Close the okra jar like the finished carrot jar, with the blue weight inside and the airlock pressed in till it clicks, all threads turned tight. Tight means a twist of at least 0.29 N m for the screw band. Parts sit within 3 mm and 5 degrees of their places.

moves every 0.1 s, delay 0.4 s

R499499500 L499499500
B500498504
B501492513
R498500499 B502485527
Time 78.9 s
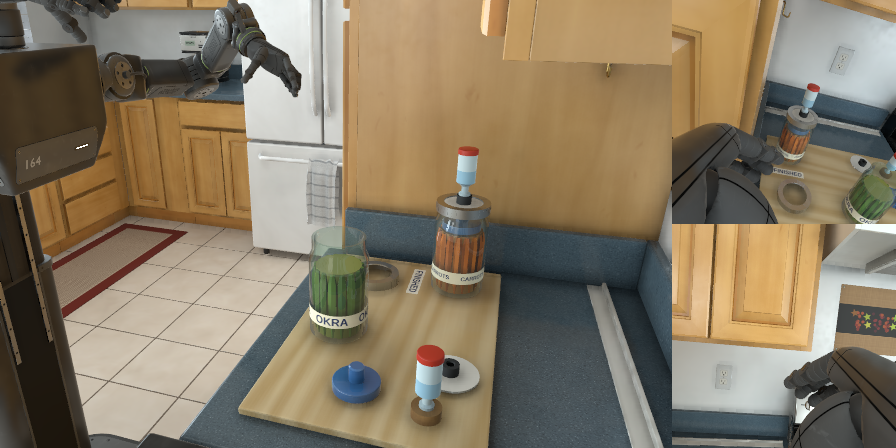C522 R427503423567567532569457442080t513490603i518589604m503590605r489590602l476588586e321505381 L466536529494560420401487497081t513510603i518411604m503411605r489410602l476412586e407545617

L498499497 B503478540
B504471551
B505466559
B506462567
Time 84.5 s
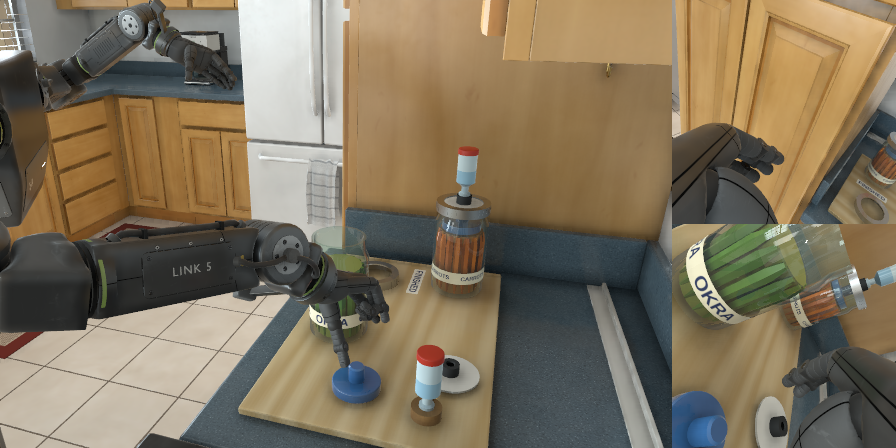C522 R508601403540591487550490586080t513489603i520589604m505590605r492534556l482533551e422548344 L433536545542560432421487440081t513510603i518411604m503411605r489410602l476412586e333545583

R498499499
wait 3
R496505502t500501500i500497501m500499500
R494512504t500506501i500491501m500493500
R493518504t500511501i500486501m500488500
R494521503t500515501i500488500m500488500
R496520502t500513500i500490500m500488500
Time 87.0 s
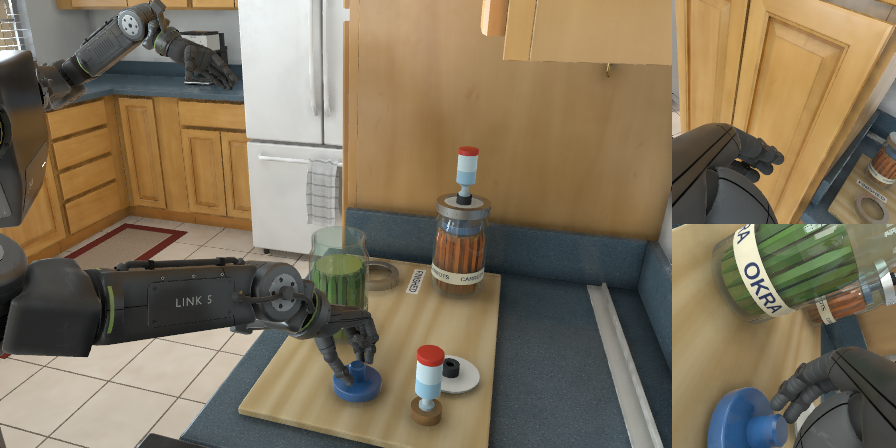C522 R505614404540591487550490586033t512516605i520562605m505562605r492534555l482533550e423553345 L433536545542560432421487440081t513510603i518411604m503411605r489410602l476412586e333545583

Ri500499500m500495500
Rt501505498i499497499m500498499
Rt501510497i499495498m500497498r500500498l500500498
Rt501509498l501500498
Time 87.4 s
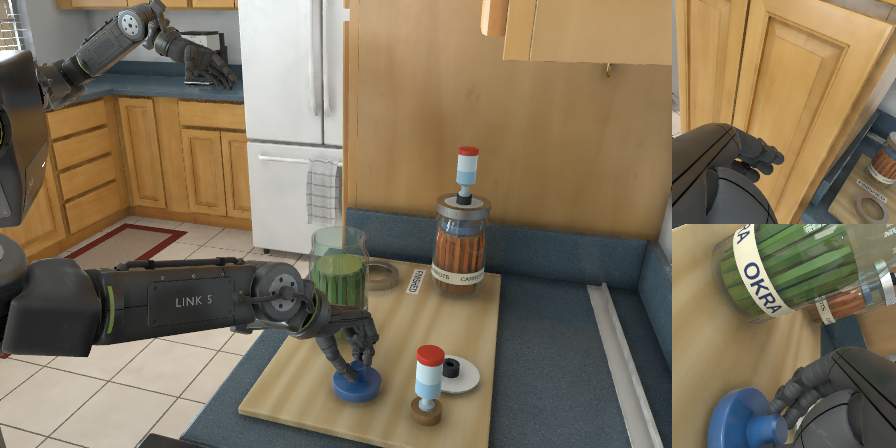C522 R506614404540591487550490586017t512525605i520556606m505555606r492534556l482533550e423553345 L433536545542560432421487440081t513510603i518411604m503411605r489410602l476412586e333545583

Rr500500497
R498494500t501508498l501500498
R498485500r500500498
R499471500
R499456501r500500498l500500498
R498443503
R497437506t501509497m500496498r500500498
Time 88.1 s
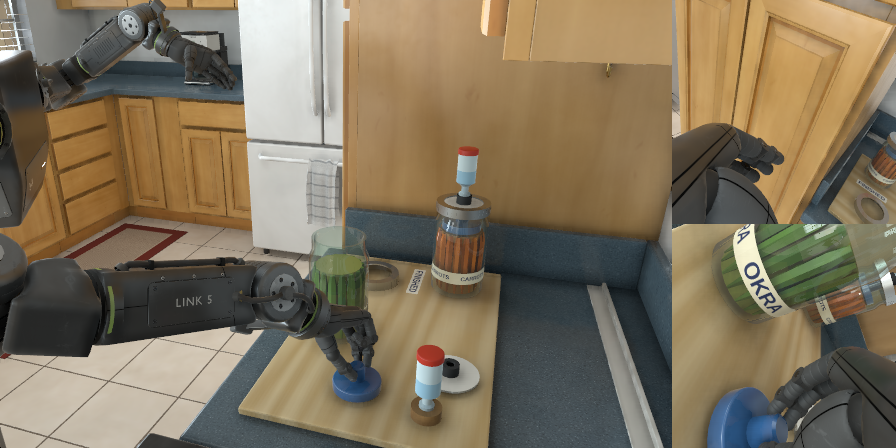C522 R505614404540591487550490586016t512526605i520555605m505555605r492534553l483533548e423553345 L433536545542560432421487440081t513510603i518411604m503411605r489410602l476412586e333545583

R496435509t501511497i499494499r500501498l500501498
R495435514
R494437520r500501498
R493441528i499494498l500501499
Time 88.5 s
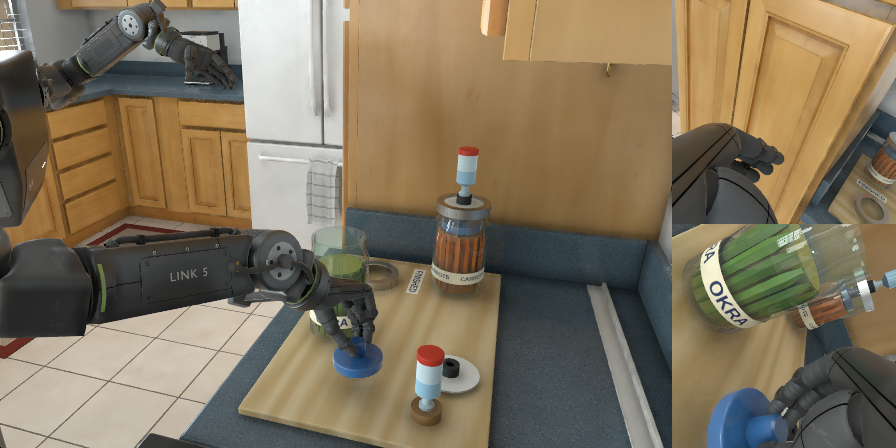C522 R505602405540591487550490586016t512526605i520555605m505555605r492533551l482533546e422548343 L433536545542560432421487440081t513510603i518411604m503411605r489410602l476412586e333545583

R492449538m500495499r500501499
R490460547
R490475555e535507531
R490490560500500500500
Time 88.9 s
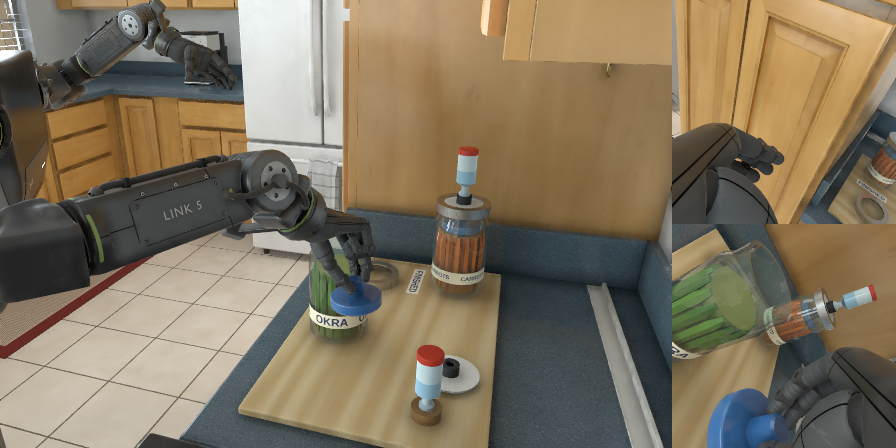C522 R504580409540591487550490586016t513526605i520556606m505555605r492534549l482534544e422545343 L433536545542560432421487440081t513510603i518411604m503411605r489410602l476412586e333545583

R491502556r499501499l500501500
R492509547
R494509532
R496506517
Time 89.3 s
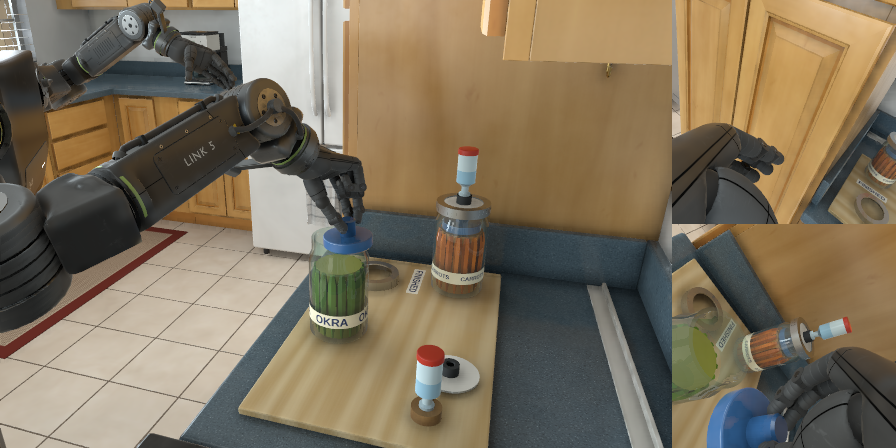C522 R502566423540591487550490586016t513526605i520555605m506554605r492535548l482534543e432546350 L433536545542560432421487440081t513510603i518411604m503411605r489410602l476412586e333545583

hold
R498500501
hold
hold
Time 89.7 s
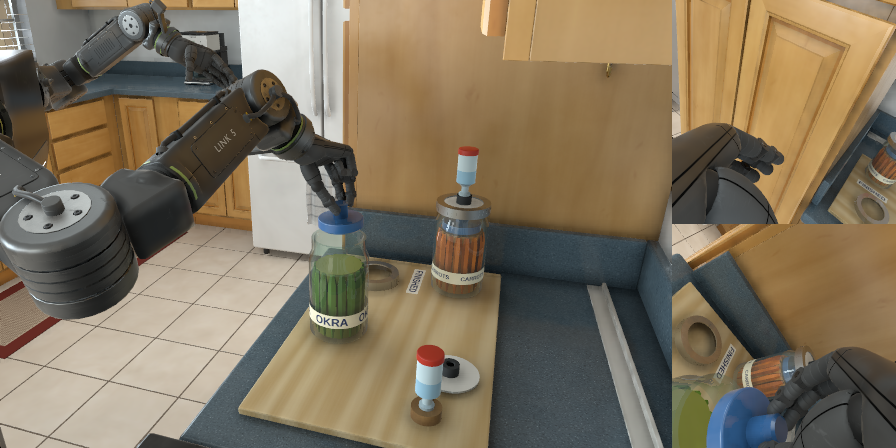C522 R500568440539591487551491586016t513526605i520555605m506554605r491536547l482535543e441550361 L433536546542560432421487440081t513510603i518411604m503411605r489410602l476412586e334545583

R499507499500500502500
R500516498500500503500
R500524498
R499528498
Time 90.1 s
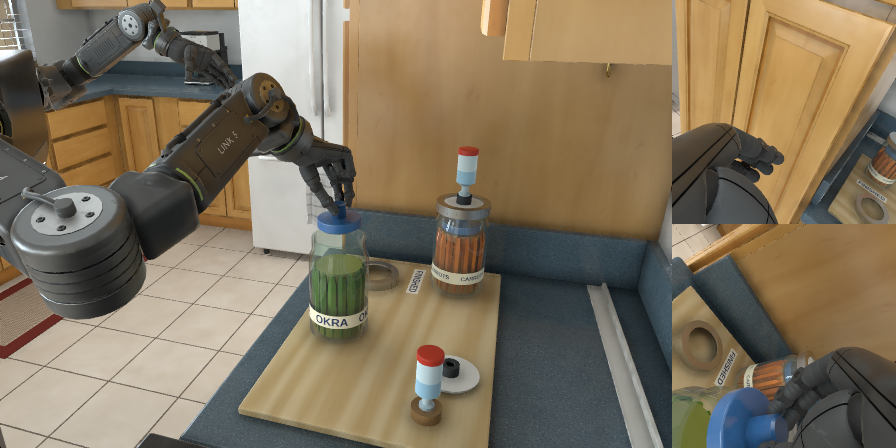C522 R499569442540591487550490586016t513526605i520555605m506554605r491536547l482535543e441551362 L433536545542560432421487440081t513510603i518411604m503411605r489410602l476412586e334545583

R499527499
R498523499
R499518500
R499515499
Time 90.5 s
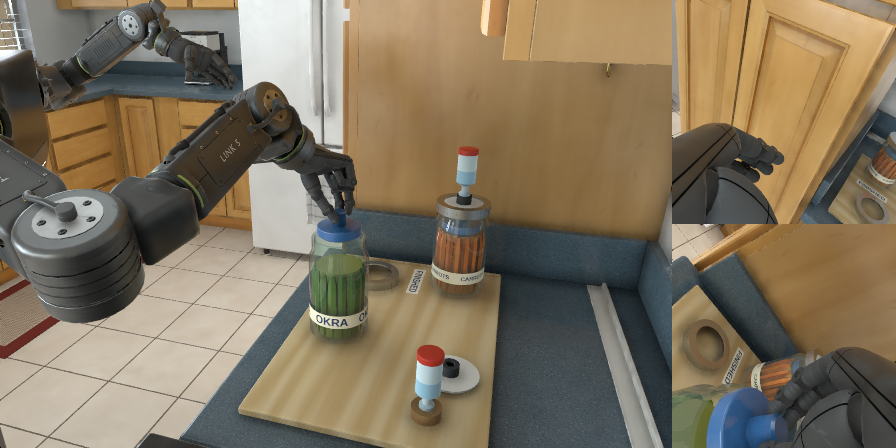C522 R500573442537592487551492586016t513526605i520555605m506554605r491536547l482535543e441552362 L433536545542560432421487440081t513510603i518411604m503411605r489410602l476412586e334545583

R499509500
R498505499
hold
hold
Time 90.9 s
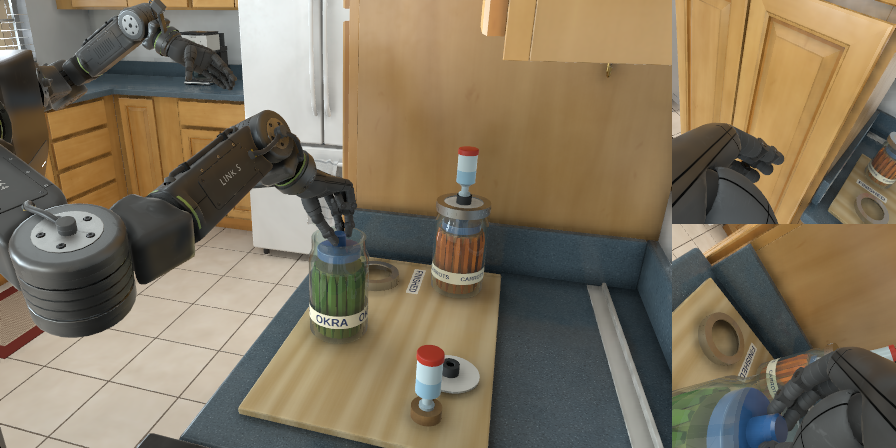C522 R500582441537592487551492586016t513526605i520555605m506554605r491536547l482535543e440555361 L433536545542560432421487440081t513510603i518411604m503411605r489410602l476412586e334545583

hold
Rt500505499i500497500m500498499
Rt500501500i500500501m500499500
Rt500499500i500501500m500501500
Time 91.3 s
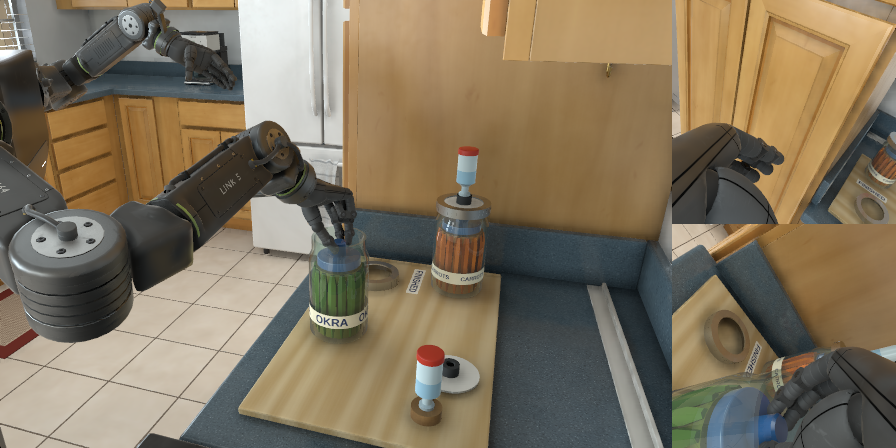C522 R500584441537592487551492586016t513526605i520555605m506554605r491536547l482535543e439556361 L433536545542560432421487440081t513510603i518411604m503411605r489410602l476412586e334545583

Rt500499500i500502499m500502500
Rt500498500i500502500m500503500
Rt500497500i500503500m500503500
Ri500502500
Rt500497500i500499500r500499504l500498502
Rm500499500r500499503l500499502
Rm500499500r500498506l501498504
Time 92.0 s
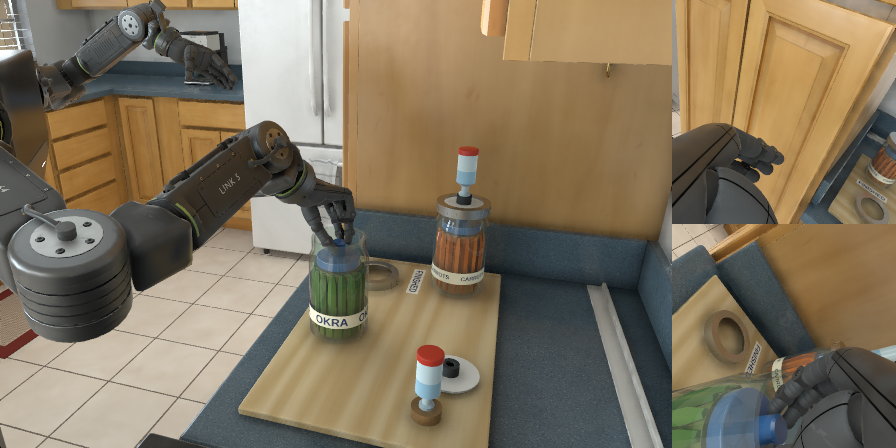C522 R499584441537592487551492586020t512524605i520557605m506557606r491536547l482535543e439556361 L433536545542560432421487440081t513510603i518411604m503411605r489410602l476412586e334545583

R500496499r500500503
R500490499r500500503l500500501
R500481499r500500502l500500501
R501472497499501500500r500499502l500500501
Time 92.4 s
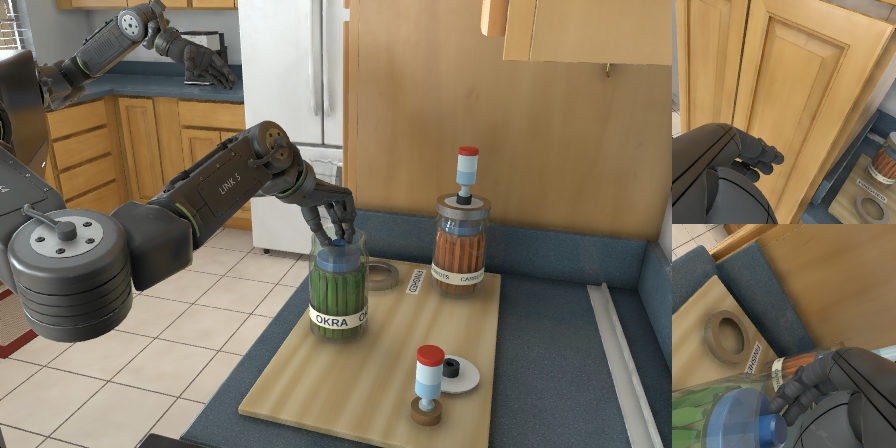C522 R499584441537592487551492586025t512521605i520558606m506558606r491535550l481534545e439556361 L433536545542560432421487440081t513510603i518411604m503411605r489410602l476412586e334545583

R509471486499503499500r500500502
R522477469498506497500r500500501l500500501
R535492456497508496500l500500501
R545511451497509495500l500500501e493496490
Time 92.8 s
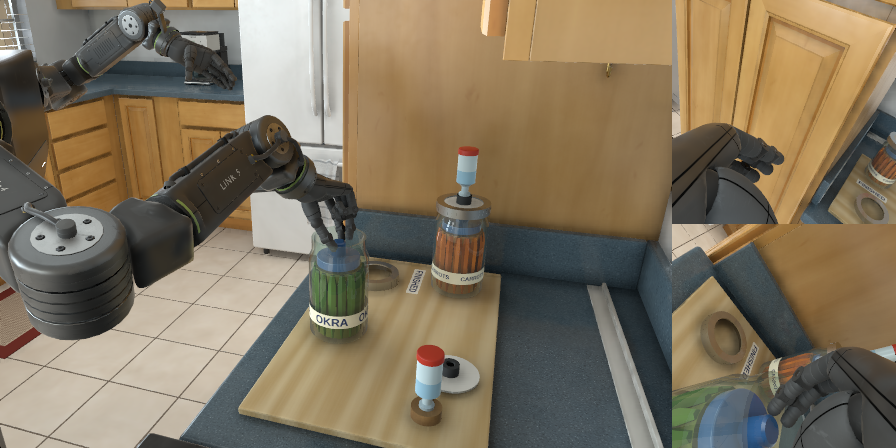C522 R500582441537592487551492586024t512520605i520557606m506558606r491534554l482533547e440555361 L433536545542560432421487440081t513510603i518411604m503411605r489410602l476412586e334545583

R550529453496510495500l501500501
R551543459496510495500t500501500
R549552467496510495500
R545558474495510495500l500500501
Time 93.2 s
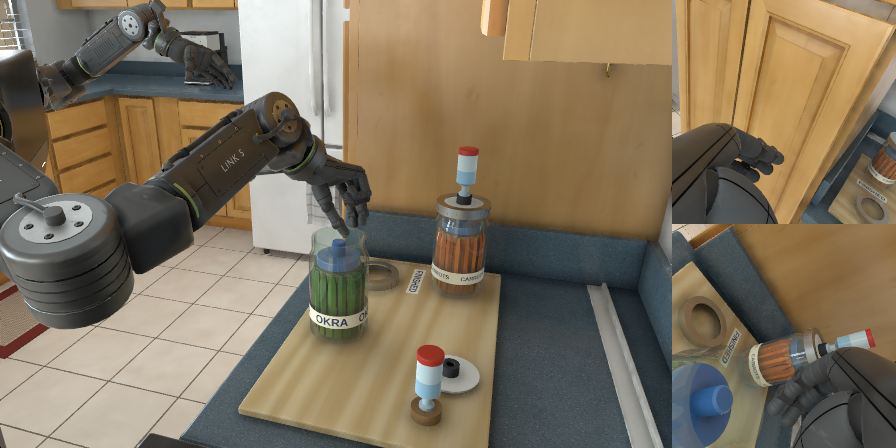C522 R506574434538591483555492583024t512520605i520557606m506558606r491534555l482533549e439552359 L433536546542560432421487440081t513510603i518411604m503411605r489410602l476412586e334545583

R538557482496509495500
R530549488496507495500
R520535493497505496500
R510520497
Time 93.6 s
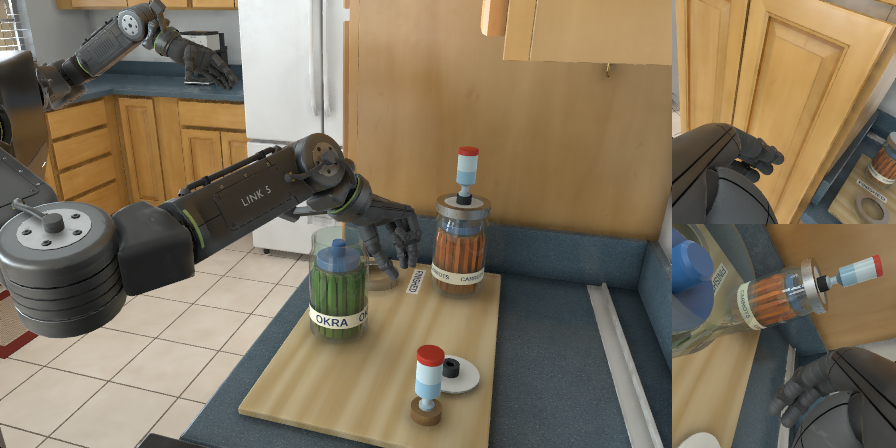C522 R523586419540588475564493577024t512521605i520557606m506558606r491534555l482533549e439554359 L433536545542560432421487440081t513510603i518411604m503411605r489410602l476412586e333545583

hold
hold
hold
hold
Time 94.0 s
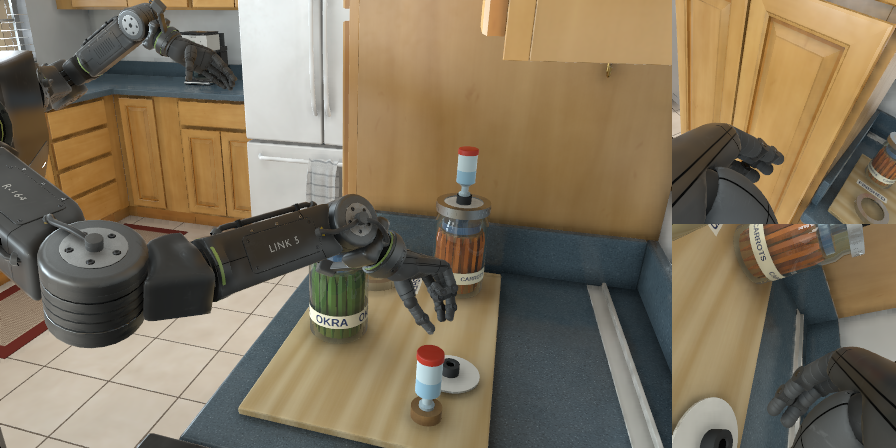C522 R534603414541585468570493571024t512521605i520557606m506558606r491534555l482533550e441561366 L433536545542560432421487440081t513510603i518411604m503411605r489410602l476412586e333545583

R500507498t500499500i499501500m500501500
R502513497t500493500i499507500m500507500
R503519496t500492500i500508500m500508500
R504521496
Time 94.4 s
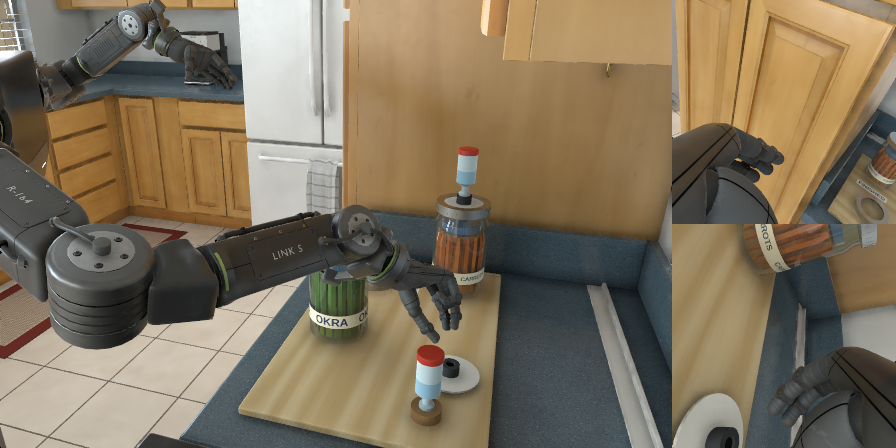C522 R536605414542584467571493570024t512521605i520557606m506558606r491534555l482533550e442562367 L433536545542560432421487440081t513510603i518411604m503411605r489410602l476412586e333545583

R504520496
R503517496
R502513496
R502511497
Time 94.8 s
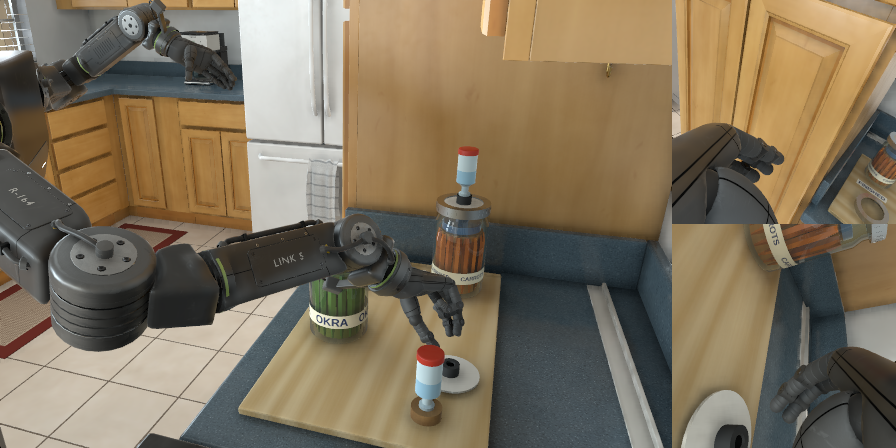C522 R536608413542584466571493570034t512516605i520563606m506563606r491534555l482533550e442564368 L433536545542560432421487440081t513510603i518411604m503411605r489410602l476412586e333545583

R501509498
R501507498
hold
hold
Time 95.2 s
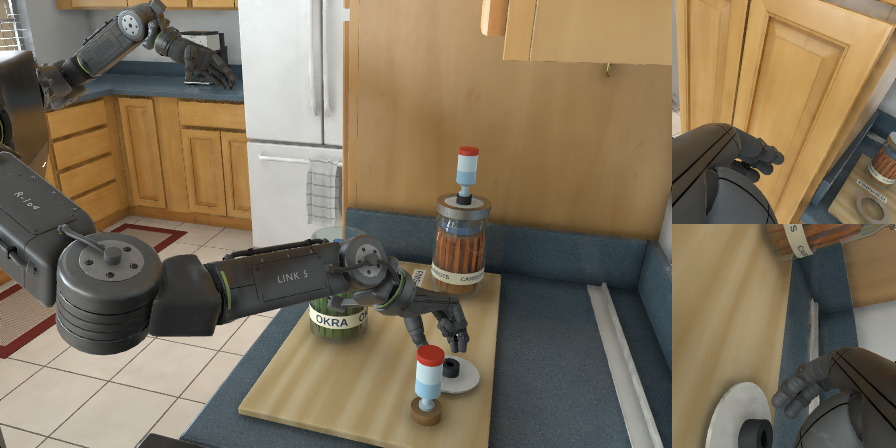C522 R538615412542584467571493571039t512513605i520565606m506566606r491534555l482533550e442566370 L433536545542560432421487440081t513510603i518411604m503411605r489410602l476412586e333545583

hold
hold
Rt501508500i500494500m500494500
hold
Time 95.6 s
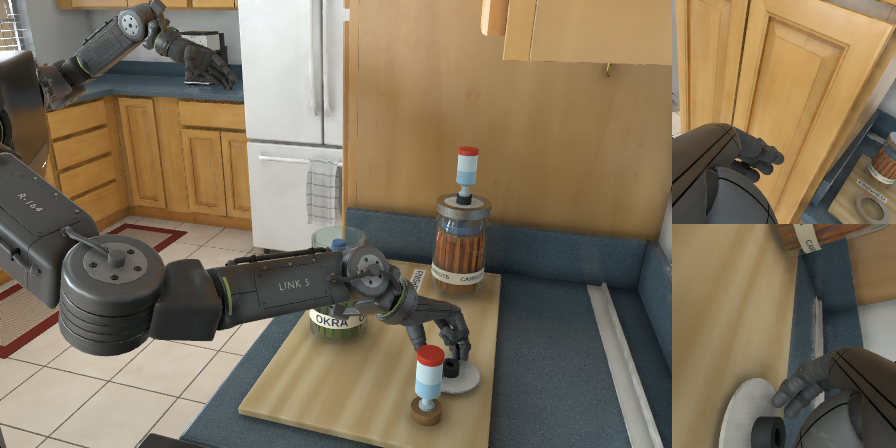C522 R539617411542584467571493571039t512513605i520565606m506566606r491534555l482533550e442567371 L433536545542560432421487440081t513510603i518411604m503411605r489410602l476412586e333545583

Rt500508500i500493500m500494500
Rt500506499i500493499m500494499
Rt500506499i500493499m500494499
Rt500500499i500494500m500494500
R499500500t500501500i500499500m500499500
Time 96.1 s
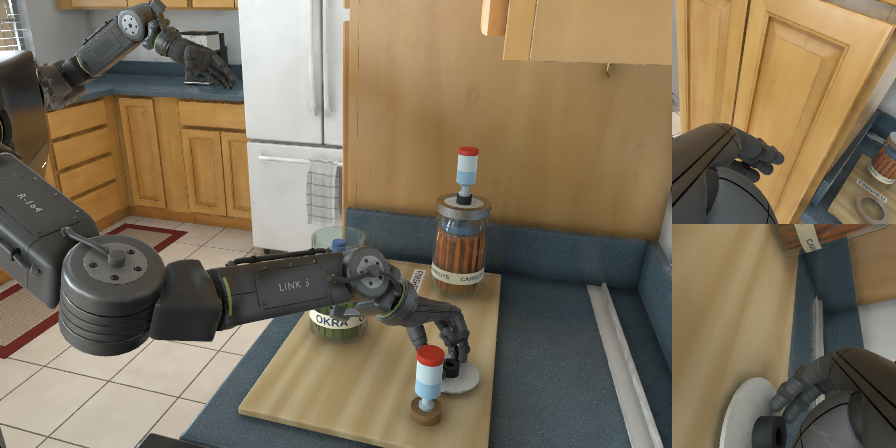C522 R539618411542584467571493571028t513520605i520561606m506561606r491534555l482533550e442567371 L433536545542560432421487440081t513510603i518411604m503411605r489410602l476412586e333545583

Rt500507498i499499499m500499499r500500499l500500499
Rt501512497i499499499m499498498r500500497l501500498
hold
R499494499t501509498i500496499m500496499l501500498
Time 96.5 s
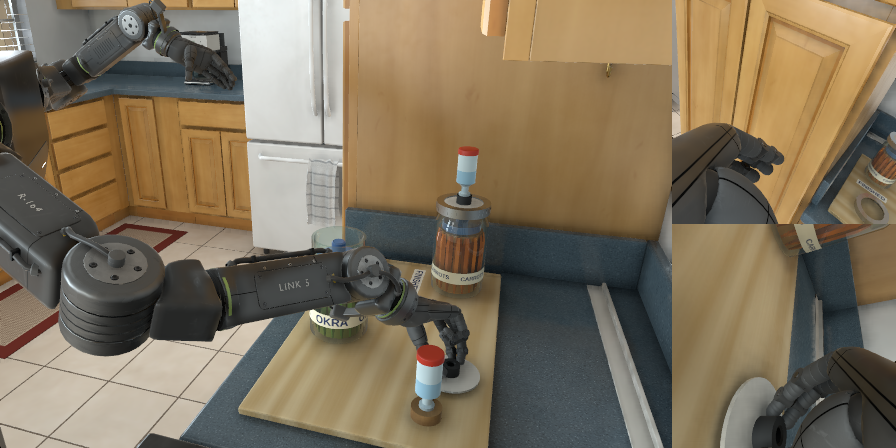C522 R539617411542584467571493571021t513521605i520554606m506555606r491534555l482533550e442567371 L433536545542560432421487440081t513510603i518411604m503411605r489410602l476412586e333545583

R498484500i500495499m500495499r500500498l500500498
R496468501500497500500r500500498
R492452504500494500500t500506498i499496499r500500498l500500498
R487440507500492500500t500505499i499497500m500497499r500500498e499473482
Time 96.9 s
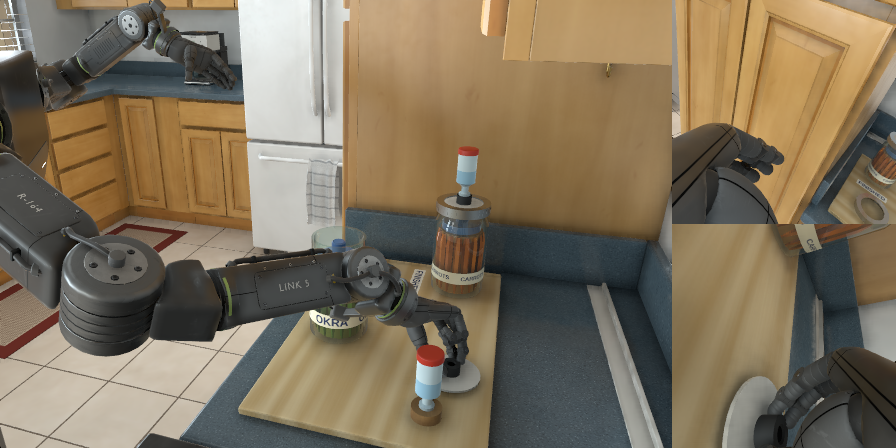C522 R539618411542584467571493570019t513524604i520556605m505557605r491534553l482533548e442567371 L433536545542560432421487440081t513510603i518411604m503411605r489410602l476412586e333545583

R482435510500491500500t500507499l500501498
R478435514500490500500t500508498i500497499r500501498
R474437517500490500500t501509498i500496499m500496499
R469440521500490500500l500501499
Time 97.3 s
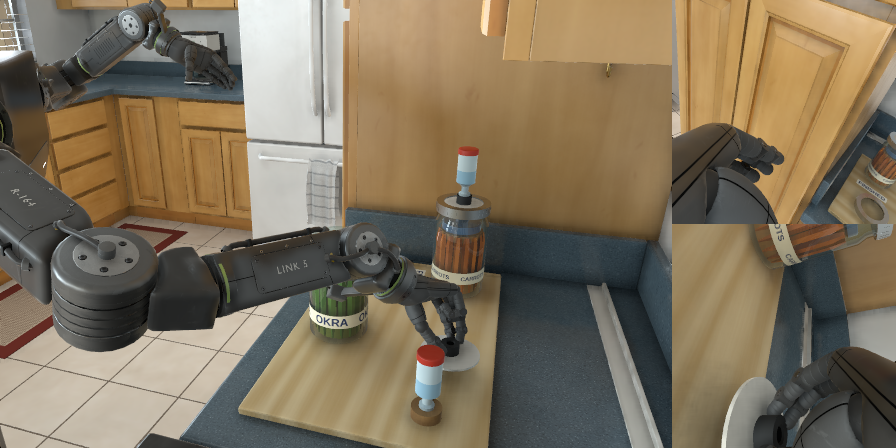C522 R537607412543584468568493573019t513523604i520555605m505556605r492534551l482533546e442564368 L433536545542560432421487440081t513510603i518411604m503411605r489410602l476412586e333545583

R464444525500490501500m500495498r500501499l500501499
R458452530500489501500l500501499
R453462534500489501500
R449475538500490500500
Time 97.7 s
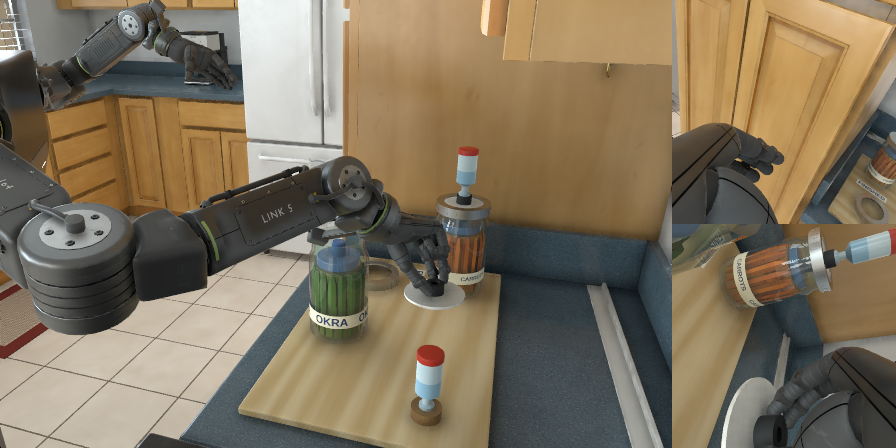C522 R530586417547584473559493580019t513524604i520555605m505556605r492535549l482534544e441555362 L433536545542560432421487440081t513510603i518411604m503411605r489410602l476412586e333545583

R447489540500490500500
R450501538500491500500m500496499r500501499e501501501
R458510532500492501500
R470511523500494501500
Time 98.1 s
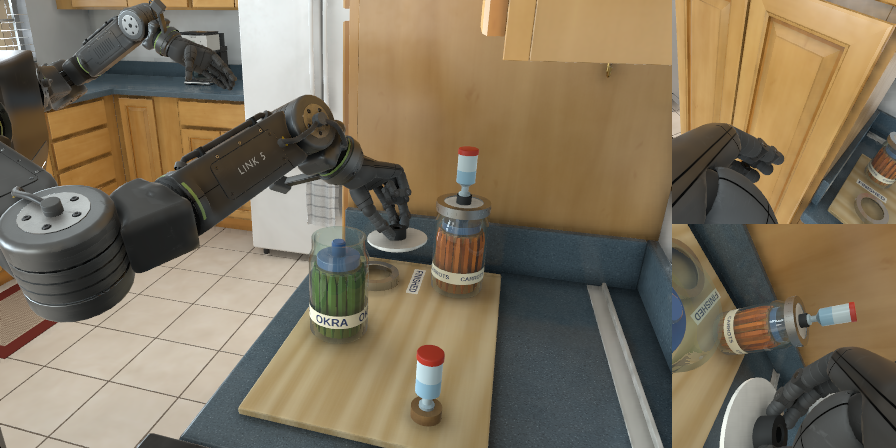C522 R517570427550584479549493587019t513524604i520555606m505556605r492535548l482535543e440550359 L433536545542560432421487440081t513510603i518411604m503411605r489410602l476412586e333545583

R483508513
Rt500507499i499497499
Rt500506499m500497499r500500501
Rr500499501l501499501
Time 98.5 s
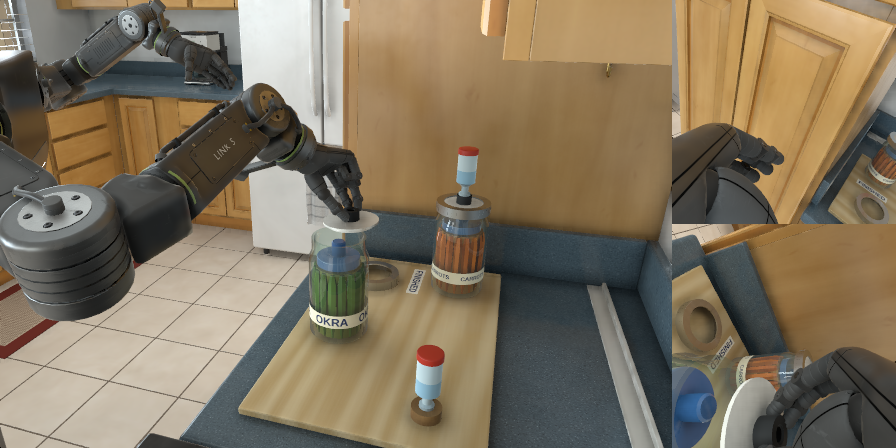C522 R502571440552584483541493591019t513524604i520555606m506556605r492536547l482535543e440550359 L433536545542560432421487440081t513510603i518411604m503411605r489410602l476412586e333545583

Ri500498499
R499500499501500500500r500500501
R498504499501500501500
R498509498501500502500
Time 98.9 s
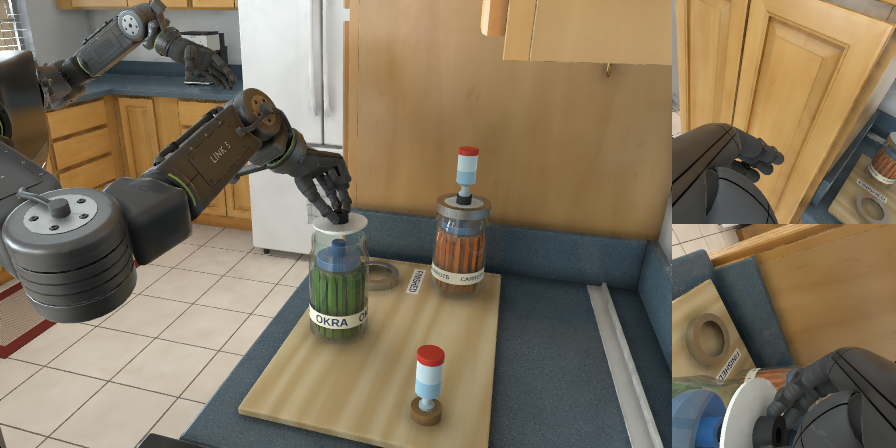C522 R499572442551584484539493592019t513523605i520554605m506556605r492536548l482535543e440551360 L433536545542560432421487440081t513510603i518411604m503411605r489410602l476412586e333545583

R498512498501499502500
R499512499
R499510499
R499507500
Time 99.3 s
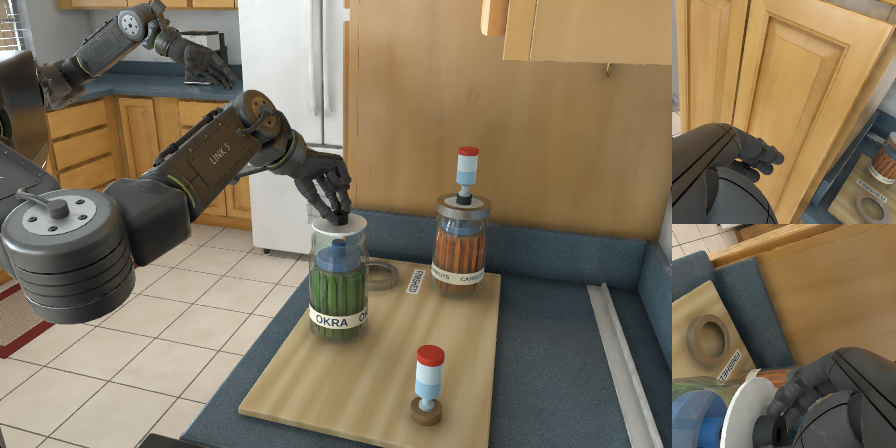C522 R499573442551585485539493592019t513523605i520555605m506556605r492536549l482534544e440551360 L433536545542560432421487440081t513510603i518411604m503411605r489410602l476412586e333545583

hold
hold
hold
R499500499t501505499m499498499
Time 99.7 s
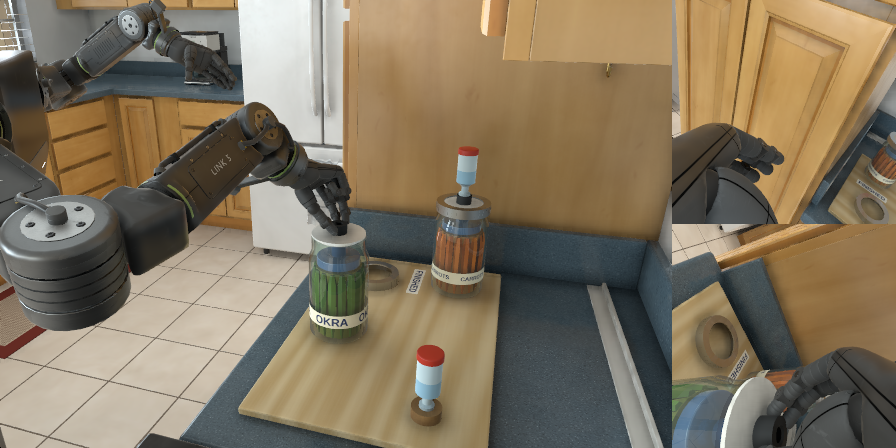C522 R499577442550586486538493592019t513523605i520555605m506556605r492536549l482534544e439552359 L433536545542560432421487440081t513510603i518411604m503411605r489410602l476412586e333545583

Rt500502500i500499500m500499500
Rt500499500i500501500m500501500
Rt500499500i500502500
Rt500498500i500503500m500502500
Rt500497500i500503500m500503500
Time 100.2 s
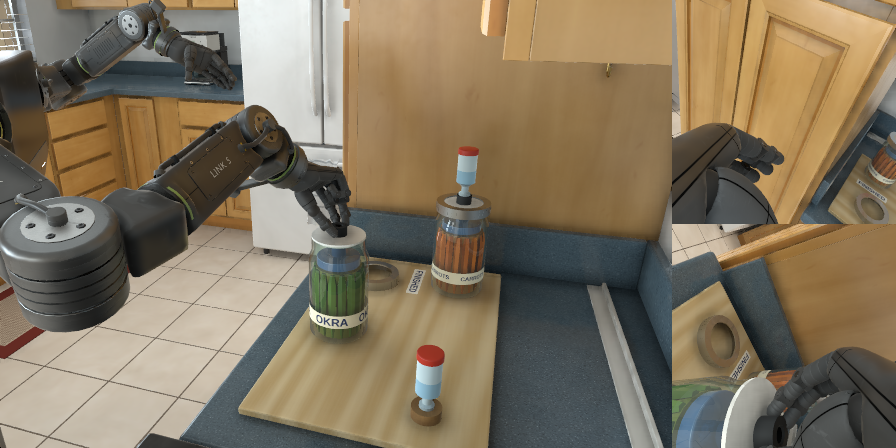C522 R499578442550586486538493592020t512523605i520555605m505556605r492536549l482534544e439552359 L433536545542560432421487440081t513510603i518411604m503411605r489410602l476412586e333545583

Rt500494500i500507500m500506500r500500501l500500501
Rt500494500i500509501r500500502l500499503
Ri500509501r500498505l500499503
Rt501498500i500505500
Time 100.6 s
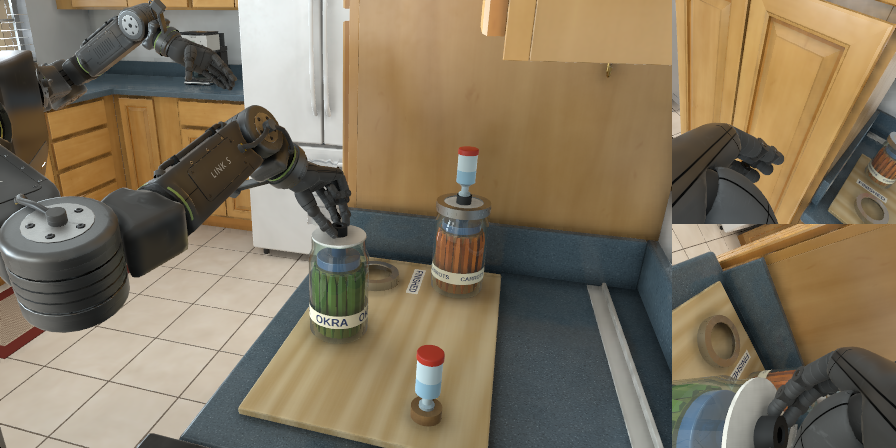C522 R499578442550586486538493592023t512521605i520556605m506558606r492536549l482534544e439552359 L433536545542560432421487440081t513510603i518411604m503411605r489410602l476412586e333545583

Rl500500502
Ri500498500r500500502
Ri500497500
R498493500l500500501
